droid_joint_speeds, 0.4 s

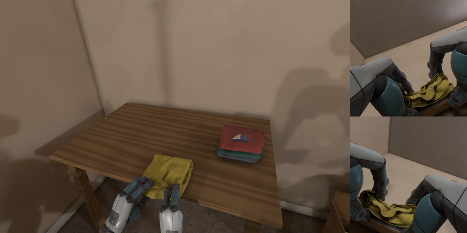R joints 77 -4 -93 84 -85 -90 94, 638 336 20, 100 6 -3, 3 0 100, 43, tips 22 8 154, 30 70 155, 6 72 155. L joints 35 7 38 99 130 -62 -95, 655 431 17, 88 -47 -4, -4 3 -100, 31, tips 22 -20 153, 30 -70 154, 6 -72 154. Torso joints 261. Base. Camera 220 237 551, 87 15 -48, 15 -99 -5

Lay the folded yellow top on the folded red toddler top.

[0.00, 0.00, 0.00, 0.00, 0.00, 0.00, 0.00, 0.72, 0.000, 0.000, 0.000, 0.000, -0.019, -0.001, 0.000, -0.017, 0.001, 0.00, 0.00, 0.00, 0.01, 0.00, 0.01, 0.01, 0.80, 0.000, 0.000, 0.000, 0.000, 0.016, 0.000, 0.000, 0.012, 0.002, 0.000, 0.000, 0.000, 0.000]
